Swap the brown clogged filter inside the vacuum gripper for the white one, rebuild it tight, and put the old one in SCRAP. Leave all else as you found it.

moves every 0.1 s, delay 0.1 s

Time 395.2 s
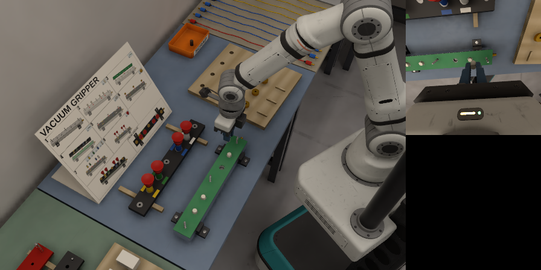C554 R514761435501600501548499588012e578637426

R492531473
R495530487
R498521496
R500510500
hold
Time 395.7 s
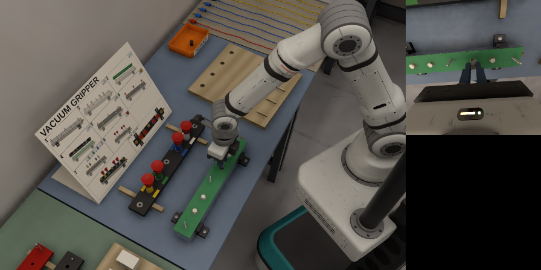C554 R511774425501600500548500588012e568642424

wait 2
R500500500
R500501500
R500503500
R500504500
R500505500
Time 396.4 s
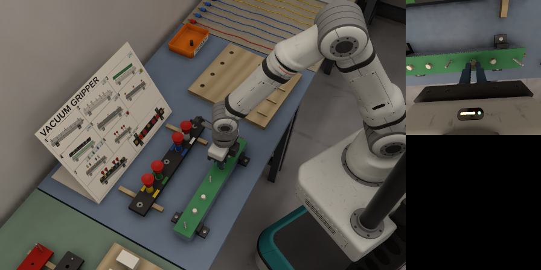C554 R511775425500600500548500588012e567642424

R500505500
R500505500
R500505500
R500505500
R500505500
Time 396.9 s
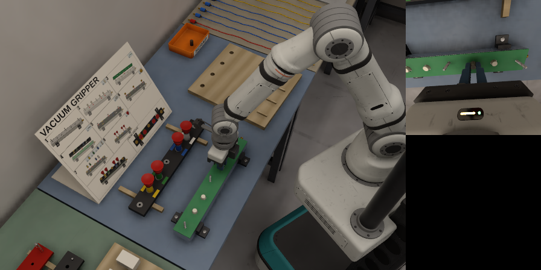C554 R511778425500600500548500588012e565644424

R500505500
R500505500
R500505500
R501505500
R500500500
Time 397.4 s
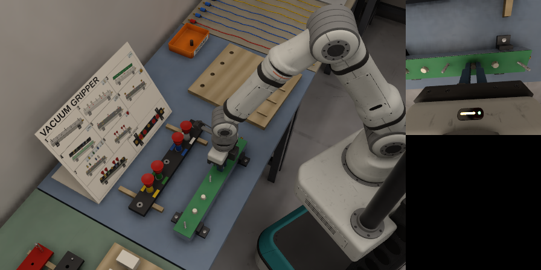C554 R511779425500600500548500588012e564645424

hold
R500500500
hold
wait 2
R501500500500499500516
hold
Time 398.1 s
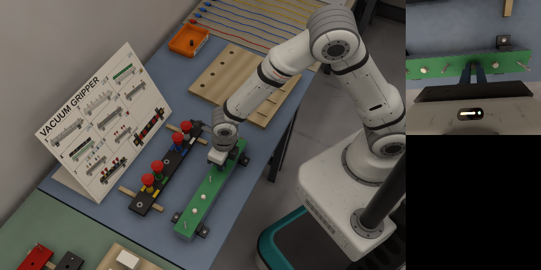C554 R511779425500600500548500588012e564645424

R500500500
hold
hold
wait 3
R500494500
R500487500500498500500
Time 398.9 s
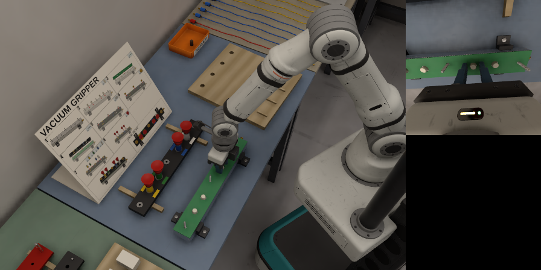C554 R511779425500600500547500588028e565644424

R497475500500486500500
R491467501500472500540
R478468504500460500540
R466475507500455500540
R455484508500455500540
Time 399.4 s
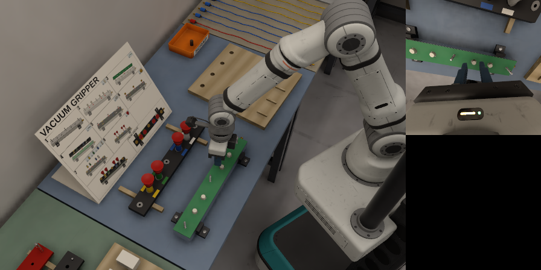C554 R505765426500600500504500600033e569641424

R451491509500458500534
R450494509500459500500
R450495509500460500500
R454498508500461500500
R461502507500464501500
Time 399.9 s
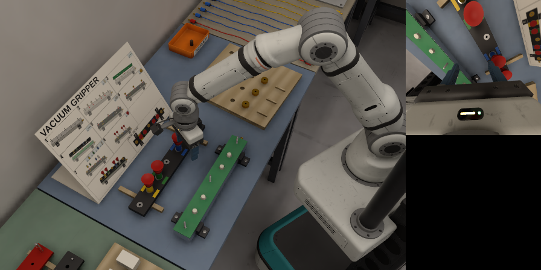C554 R480761431501600500434501575072e555652427

R474505505500473501500
R487507503501483501500
R496505501501492501500
R500502499500497500500
hold
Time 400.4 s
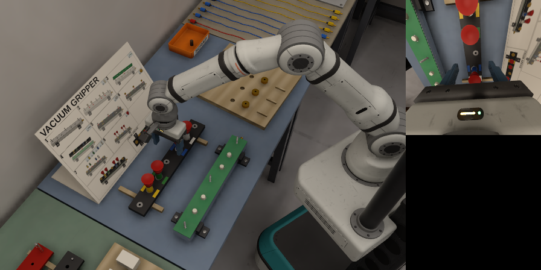C554 R470763432500600500412500547072e550657427

R500500500
hold
R500504500
R500510500
R500520500
R500528500
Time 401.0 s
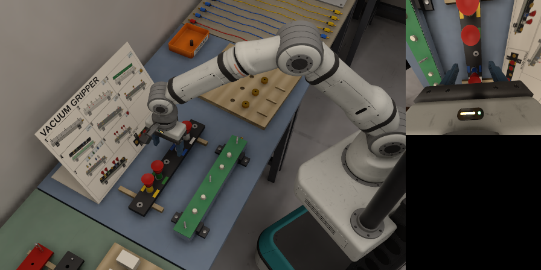C554 R470766432500600500412500547072e548659427

R501533500
R501533500
R500528500
R500522500500500501500
R500517500
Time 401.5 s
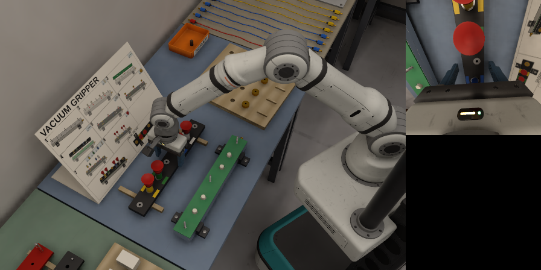C554 R470782432501600500412501547072e542666428

R501512500
R500507500
hold
hold
R500499500500500500460
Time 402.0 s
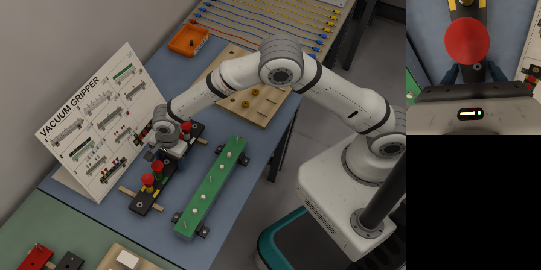C554 R470786432500600500412500547072e541668428

R500499500500500500460
R500499500500500500460
R500500500500500500460
R500500500500500500460
R500500500500500500490
R500500500500500500490
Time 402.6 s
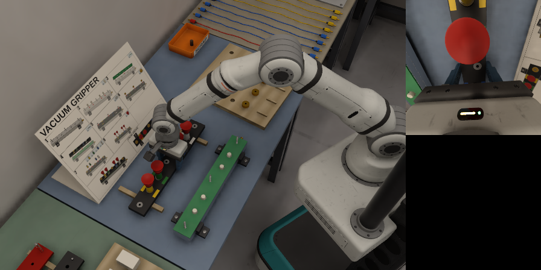C554 R470786432500600500412500547056e541668428

R500500500500500500490
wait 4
R500495500
R500488500
R500476500
R501467499
R504459498
R509457495
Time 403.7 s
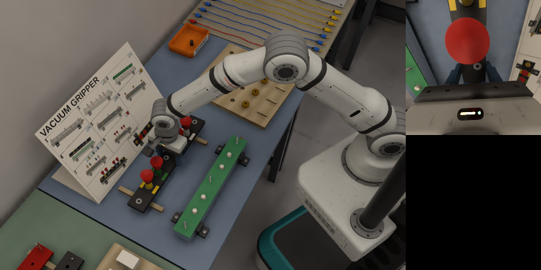C554 R471777432500600500412500547056e546661427

R520465489
R531478483
R537489479
R539494478
R539497478
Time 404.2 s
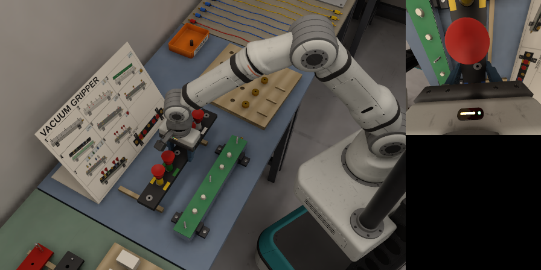C554 R484765425500600500412500547056e559648423

R538498478
R537500479
R534503482
R524507488
R513508493
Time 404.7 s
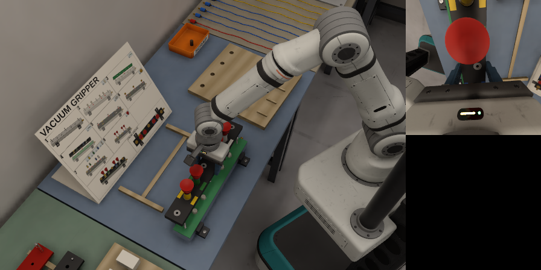C554 R503766414500600500412500547056e568642418

R505505497
hold
hold
hold
hold
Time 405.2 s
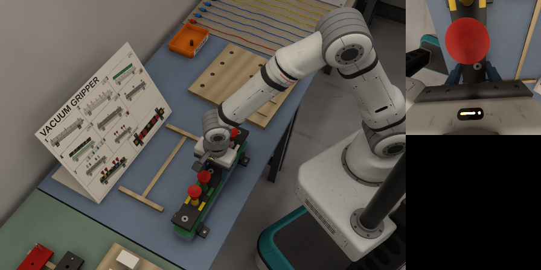C554 R505769413500600500412500547056e568642418

R499498500
R499499500
R500501500
R501503500
R501503500
R500503500
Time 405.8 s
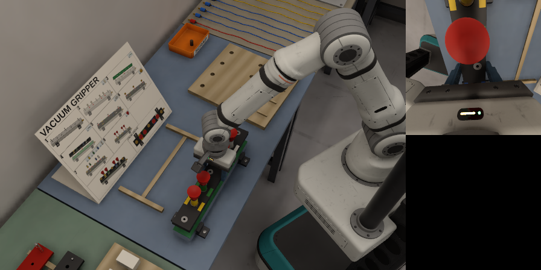C554 R505770413500600500412500547056e567643418

R500503500
R500503500
R500503500
R500503500
R501503500
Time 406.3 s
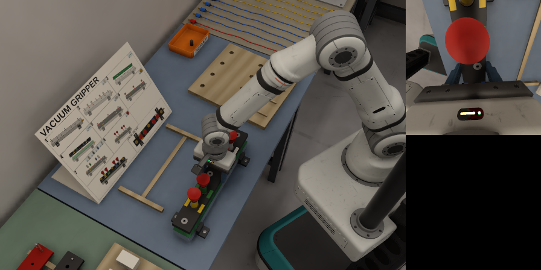C554 R505773413500600500412500547056e565644418

R501503500
R501503500
R500503500
R500503500
R500503500
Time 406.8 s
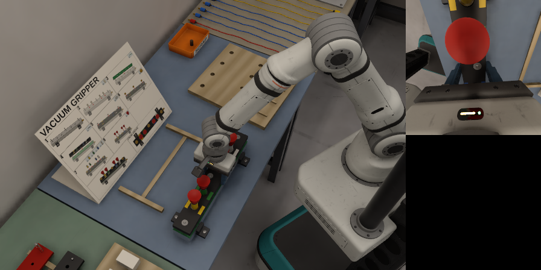C554 R505776413500600500412500547056e563645418

R500503500
R501503500
R501503500
R501503500
R500503500
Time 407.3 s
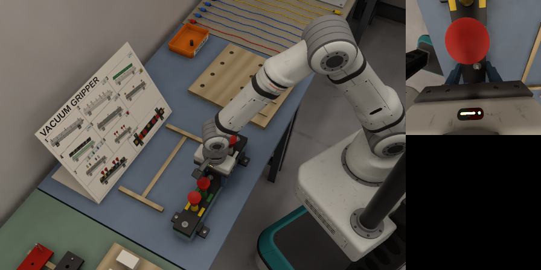C554 R505779413500600500412500547056e561647418

R500504500
R500498500
hold
hold
hold
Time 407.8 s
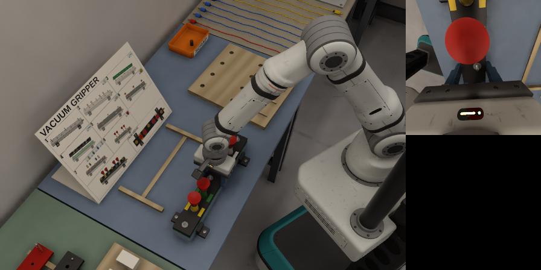C554 R505779413500600500412500547056e561647418

hold
hold
R500500500500500500514
hold
hold
hold
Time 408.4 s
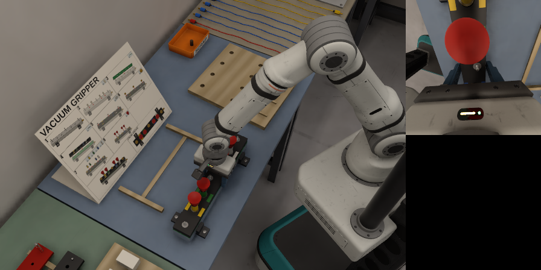C554 R505779413500600500412500547069e561647418

hold
hold
R500493500
R500484500
R500471500
R500460500500501500500
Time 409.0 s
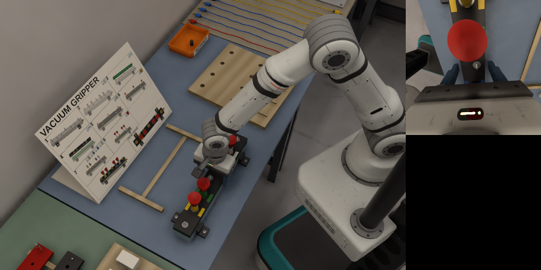C554 R505774413500600500412500547070e565644418

R501453502500505500500
R503452506500511500470
R509462521500518500500
R515475537500524500500
R519489548500526499500
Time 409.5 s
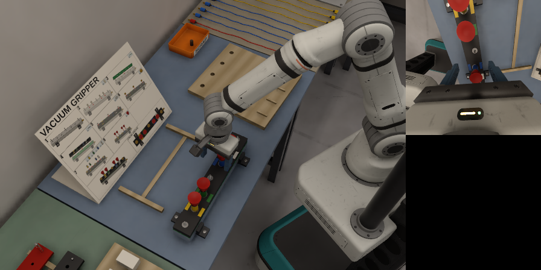C554 R507753419499600500423500564064e581635422

R521498551500524499500
R522503552500523500500
R522505552500522500500
R521507552501522500500
R521510552501522499500
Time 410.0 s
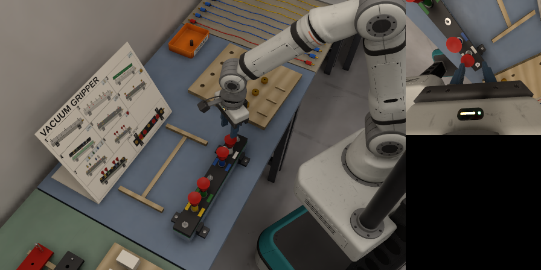C554 R518752446499600499457501590040e587633431

R521513551501522499500
R521515551501523500500
R521516550501523500500
R521516550500522500500
R520516551500522500500
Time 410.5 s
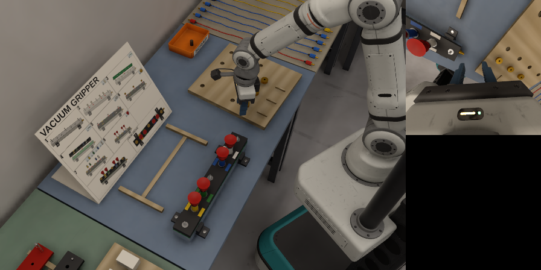C554 R529759472500600499497501600040e587635443

R520516551501522500500
R521516550501522499500
R520517549501522499500
R518519546501522500500
R515521539501521500500
